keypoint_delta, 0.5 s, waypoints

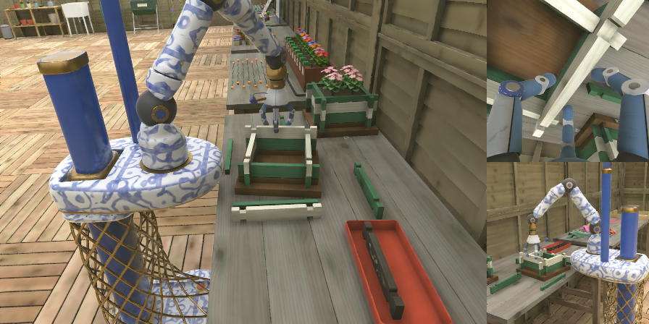R 97 513 1159, 0 100 1, 15 -1 99, 63, tips 0 -28 147, 39 22 146, -39 23 146. Base. Camera 661, -3 49 87, 100 5 0

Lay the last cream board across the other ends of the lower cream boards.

R490476425503500495499501504t500499500i500500500m500500500 B500500500
